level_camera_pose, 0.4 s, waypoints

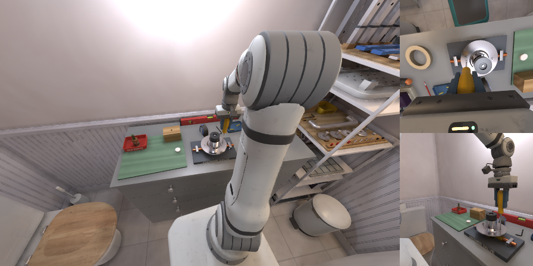R 132 471 521, 0 100 0, -99 0 -12, 27. Base. Camera 664, 0 70 71, 100 0 0
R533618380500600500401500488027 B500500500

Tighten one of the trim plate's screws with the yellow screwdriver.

R533617380500600500427500432000
